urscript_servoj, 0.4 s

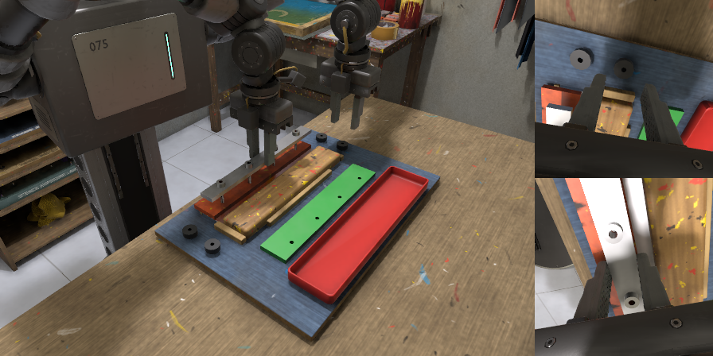R joints 128 -15 -111 98 -53 31 -71, 399 97 74, 0 0 -100, 99 15 0, 27. L joints 129 44 -119 125 -74 22 86, 434 303 87, 0 0 -100, 99 15 0, 37. Torso joints 557. Camera 904 -339 507, -60 54 -59, 67 74 -2
servoj([2.2276, -0.2701, -1.9366, 1.7132, -0.9275, 0.5496, -1.2453]) # right
rq_move(192) # right
servoj([2.2513, 0.7699, -2.0690, 2.1897, -1.2932, 0.3836, 1.5046]) # left
rq_move(169) # left
set_torso([0.557])

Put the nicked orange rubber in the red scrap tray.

servoj([2.2562, -0.2209, -1.9236, 1.7484, -0.9389, 0.5694, -1.2579]) # right
rq_move(255) # right
servoj([2.2524, 0.7691, -2.0685, 2.1876, -1.2943, 0.3860, 1.5030]) # left
rq_move(115) # left
